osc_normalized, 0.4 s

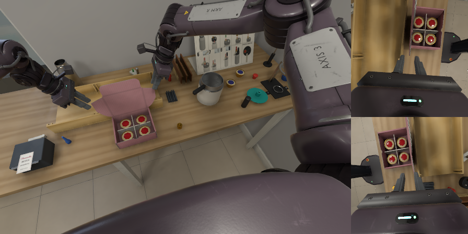R 621 -89 1089, 2 37 -93, 100 -5 0, 25. L 631 204 1055, 1 -43 -90, -100 -1 -1, 27. Base. Head -18 56. Camera 126 -22 1570, 53 -17 -83, -31 -95 0

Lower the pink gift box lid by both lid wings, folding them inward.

[0.074, -0.008, 0.000, -0.003, -0.011, 0.093, 0.55, 0.003, 0.004, 0.003, 0.000, 0.000, 0.000, 0.51, 0.000, 0.000, 0.000, 0.000, 0.000]
